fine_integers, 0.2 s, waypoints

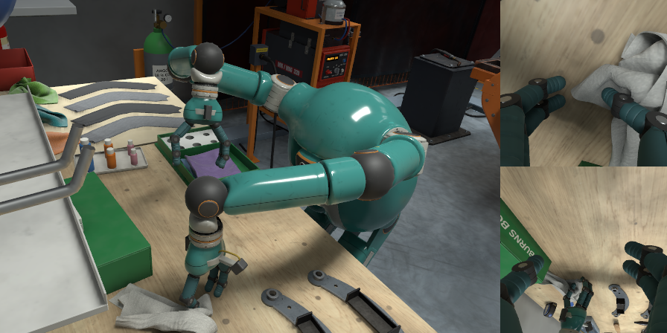R 519 -31 158, 24 24 -94, -93 33 -15, 89, tips 0 -54 145, 12 53 147, -12 53 147. L 661 222 17, 0 1 -100, 94 34 1, 39, tips 0 29 145, 12 -28 147, -12 -28 146. Base. Camera 978 697 654, -56 -66 -51, -79 61 7
51853,-3071,15769,-16471,22632,848,8918,0,-5361,14533,1151,5267,14650,-1152,5268,14674,66100,22163,1742,-17960,-25729,-208,3949,0,2875,14530,1152,-2765,14657,-1151,-2805,14622,0,0,0

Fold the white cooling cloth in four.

51869,-3078,15768,-16472,22630,847,8977,0,-5358,14526,1151,5306,14647,-1151,5307,14670,66102,22164,1427,-17955,-25719,-202,3458,0,2570,14525,1151,-2465,14657,-1152,-2605,14622,-2,1,0
